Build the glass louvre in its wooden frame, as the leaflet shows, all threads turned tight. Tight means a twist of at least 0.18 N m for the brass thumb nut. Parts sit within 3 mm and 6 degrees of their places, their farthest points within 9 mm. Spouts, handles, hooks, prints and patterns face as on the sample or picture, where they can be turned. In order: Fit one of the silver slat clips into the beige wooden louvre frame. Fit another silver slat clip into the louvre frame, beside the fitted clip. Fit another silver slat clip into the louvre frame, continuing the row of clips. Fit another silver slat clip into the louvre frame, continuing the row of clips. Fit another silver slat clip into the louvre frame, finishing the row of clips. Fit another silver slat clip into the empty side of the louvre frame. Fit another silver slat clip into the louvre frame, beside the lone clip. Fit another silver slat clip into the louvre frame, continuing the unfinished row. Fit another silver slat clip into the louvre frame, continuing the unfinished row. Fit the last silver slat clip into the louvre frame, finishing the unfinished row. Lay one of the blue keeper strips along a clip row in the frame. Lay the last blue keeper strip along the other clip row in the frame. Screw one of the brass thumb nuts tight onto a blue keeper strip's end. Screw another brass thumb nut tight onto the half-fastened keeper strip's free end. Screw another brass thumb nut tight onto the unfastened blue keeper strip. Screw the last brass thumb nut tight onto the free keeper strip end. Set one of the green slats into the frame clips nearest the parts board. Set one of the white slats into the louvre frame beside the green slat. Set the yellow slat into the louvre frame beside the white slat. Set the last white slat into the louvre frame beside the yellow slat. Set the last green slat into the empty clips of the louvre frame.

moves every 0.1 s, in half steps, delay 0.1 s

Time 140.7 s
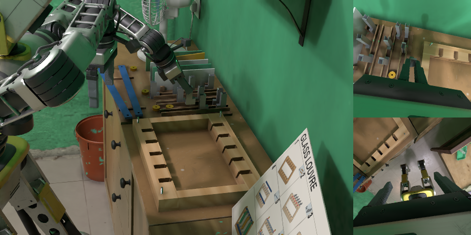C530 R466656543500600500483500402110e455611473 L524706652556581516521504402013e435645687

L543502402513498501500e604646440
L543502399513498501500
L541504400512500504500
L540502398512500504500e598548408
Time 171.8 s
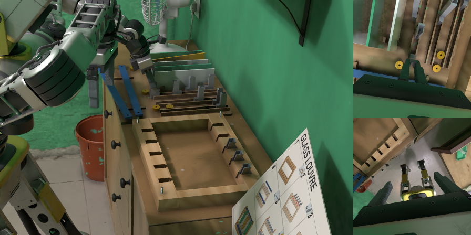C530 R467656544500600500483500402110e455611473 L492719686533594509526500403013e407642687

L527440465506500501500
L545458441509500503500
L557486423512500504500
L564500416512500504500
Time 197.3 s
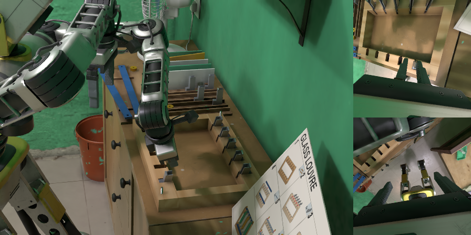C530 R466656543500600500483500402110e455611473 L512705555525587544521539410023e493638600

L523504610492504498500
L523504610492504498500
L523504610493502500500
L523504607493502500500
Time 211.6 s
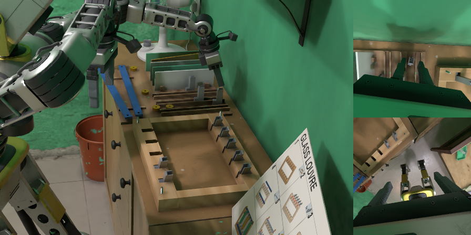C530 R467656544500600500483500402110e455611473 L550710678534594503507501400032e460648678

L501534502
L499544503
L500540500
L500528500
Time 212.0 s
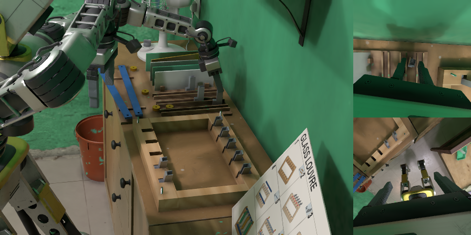C530 R467656544500600500483500402110e455611473 L550717679534594503507501400032e461650677

L500516500
hold
hold
L500500500500500500468
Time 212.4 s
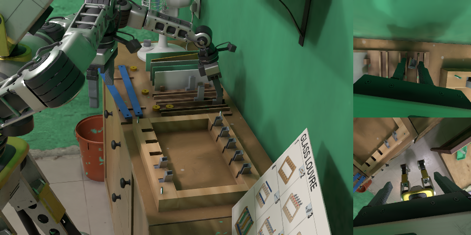C530 R467656544500600500483500402110e455611473 L550720679534594503507501400032e461651677

hold
hold
hold
L500498500
L499484498
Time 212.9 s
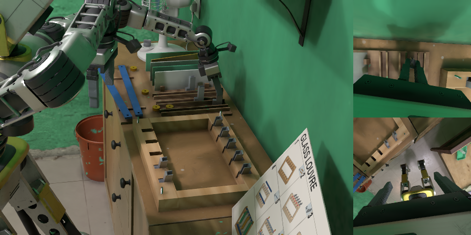C530 R467656544500600500483500402110e455611473 L550720679534594503507501400013e461651677

L499466496e497486502
L493442483e486478507
L483432463503498501500
L468452437508496502500
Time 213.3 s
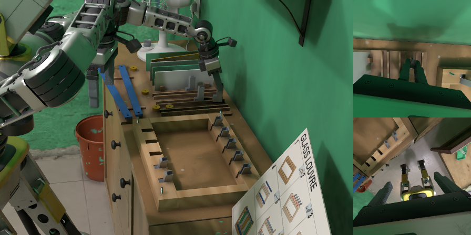C530 R467656544500600500483500402110e455611473 L550713677534594503507501400013e460648678

L458480415511496502500
L454498406511496502500
L453502404511496502500
L454504403511494502500
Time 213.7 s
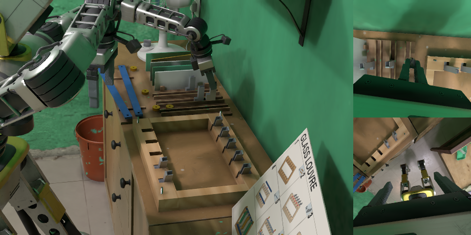C530 R467656544500600500483500402110e455611473 L541707661533594511509508401013e456647680

L454504403512494504500e530482480
L454504403512496504500
L453502404511496502500
L452504402511494502500
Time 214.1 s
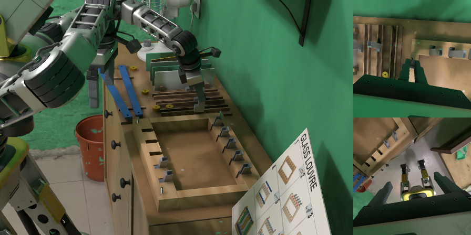C530 R467656544500600500483500402110e455611473 L532707640531593520513517402013e461644676

L453504404511494502500
L454502403511494502500
L453502404511496502500
L453504404511496502500e566480415
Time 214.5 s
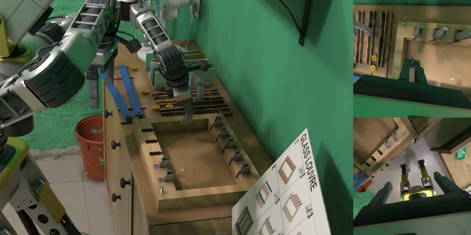C530 R467656544500600500483500402110e455611473 L522708620529591530516526405013e473641666

L453504404511494502500
L454502403511494502500
L454502403512494504500
L455502407511496502500
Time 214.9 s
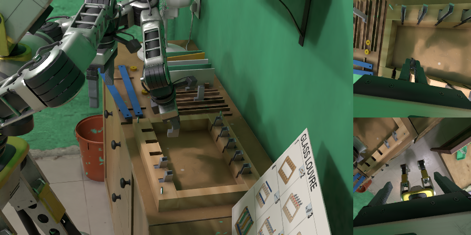C530 R467656544500600500483500402110e455611473 L511709599527588538519534408013e487638646

L457502414511496502500
L467504436
L479508461504498502500
L490510485
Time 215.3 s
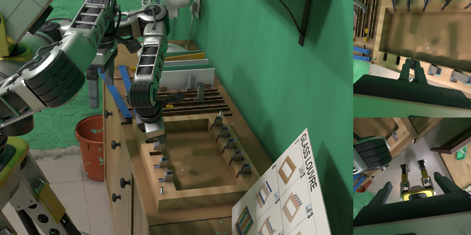C530 R467656543500600500483500402110e455611473 L503709582524585546521541412013e494639625

L496508498
hold
L500502500
hold
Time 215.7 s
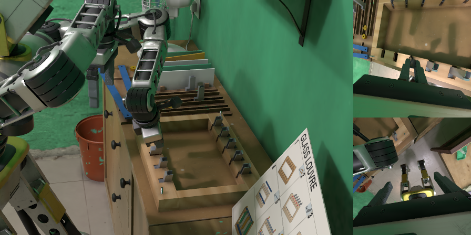C530 R467656544500600500483500402110e455611473 L501711580524585546521542412013e494640622

L500500500502500499500
hold
hold
hold
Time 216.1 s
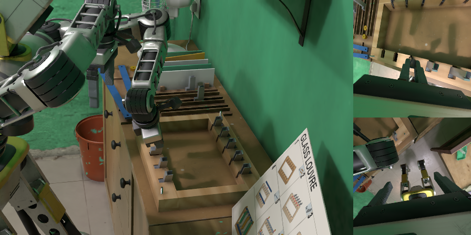C530 R467656544500600500483500402110e455611473 L501711580524585547522543412013e494640622

L501502502
L501504504500498500500
L501508504
L501510504
L499510506
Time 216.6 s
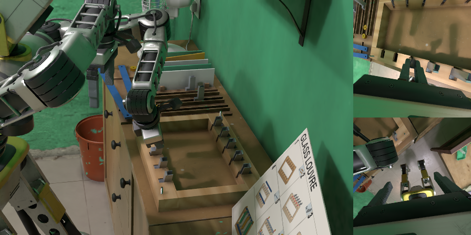C530 R467656544500600500483500402110e455611473 L501712580523585547522543412013e494641622

L499510506
L499510506
L498510504e500496500
L498510504
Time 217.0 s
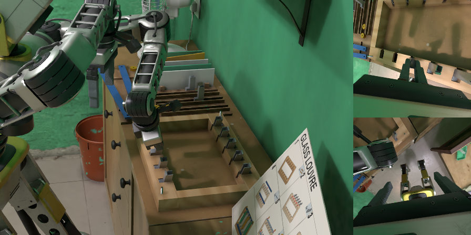C530 R467656544500600500483500402110e455611473 L501714582523585547522543412013e494642623

L498510504
L499512506
L499512506
L499510506
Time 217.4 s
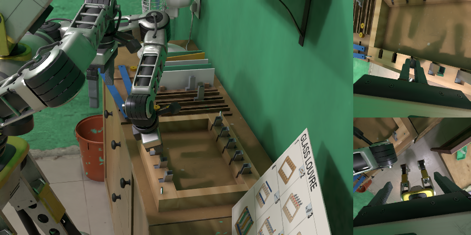C530 R467656544500600500483500402110e455611473 L501717583523585547522543412013e494642623

L499510503
L499510503
L498510504
L498506504
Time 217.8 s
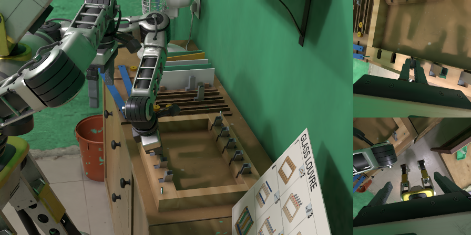C530 R467656544500600500483500402110e455611473 L501719583524585547522543412013e494643623

hold
L500500500500500500500
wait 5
L501500502500500500510
hold
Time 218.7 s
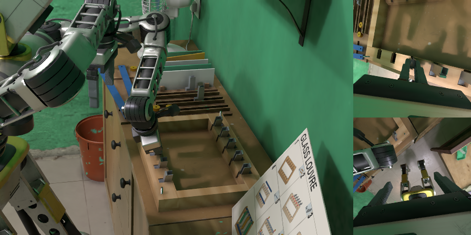C530 R467656544500600500483500402110e455611473 L501719583524585547522543412013e494643623

hold
hold
hold
L499492496
L502478489
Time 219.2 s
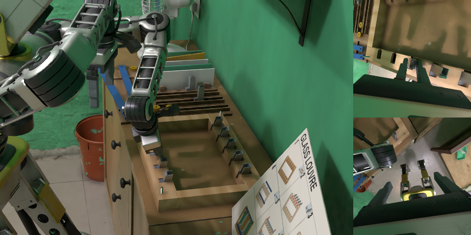C530 R467656544500600500483500402110e455611473 L501718584524585547522543412023e494643623

L508454487498500501500
L514430493496500501500
L523438523493498500500
L527470566489498502509
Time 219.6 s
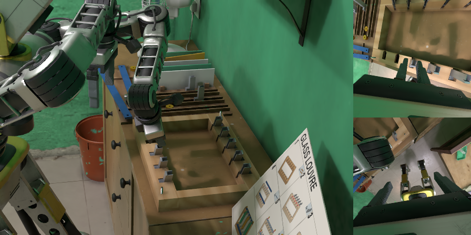C530 R467656543500600500483500402110e455611473 L503707582524586545522541411023e494639624

L532496594488498503500
L530504603487500502500
L531506600487500502500
L531506600488498501500e440510600
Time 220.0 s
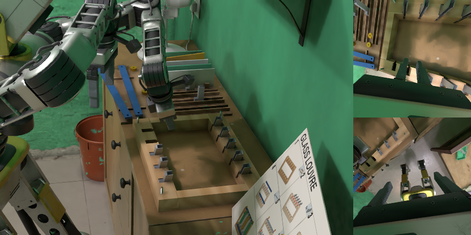C530 R467656544500600500483500402110e455611473 L509706601522590537523532408023e487637646

L530506603488498501500e433510591
L529506601488498501500
L531504600487498502500
L532506601487498502500
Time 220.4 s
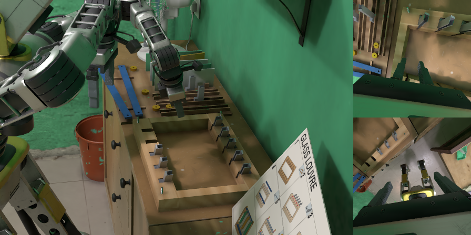C530 R467656544500600500483500402110e455611473 L516707623520593529524524406032e473640667

L532506601488500501500
L529506601488500501500
L531504600487498502500
L531504600487498502500
